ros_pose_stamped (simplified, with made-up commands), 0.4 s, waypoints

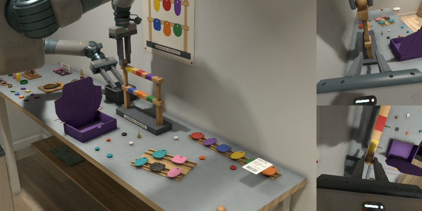R 571 171 257, 1 0 -100, -97 -25 -1, 29. L 565 232 127, 10 -86 -50, -99 -12 0, 42. Base. Camera -295 -1435 826, 50 77 -40, 83 -55 -2
right_pose: {position: {x: 0.5706, y: 0.1707, z: 0.2575}, orientation: {x: -0.792, y: 0.610, z: -0.002, w: 0.002}}
right_gripper: {position: 0.0291}
left_pose: {position: {x: 0.5647, y: 0.2316, z: 0.1265}, orientation: {x: 0.647, y: -0.575, z: 0.373, w: 0.333}}
left_gripper: {position: 0.0422}
base: {forward: 0.0000, left: 0.0000, turn_left: 0.000}

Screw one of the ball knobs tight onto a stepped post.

right_pose: {position: {x: 0.5704, y: 0.1701, z: 0.2563}, orientation: {x: -0.792, y: 0.610, z: -0.002, w: 0.001}}
right_gripper: {position: 0.0441}
left_pose: {position: {x: 0.5647, y: 0.2313, z: 0.1265}, orientation: {x: 0.648, y: -0.575, z: 0.373, w: 0.333}}
base: {forward: 0.0001, left: -0.0001, turn_left: 0.000}
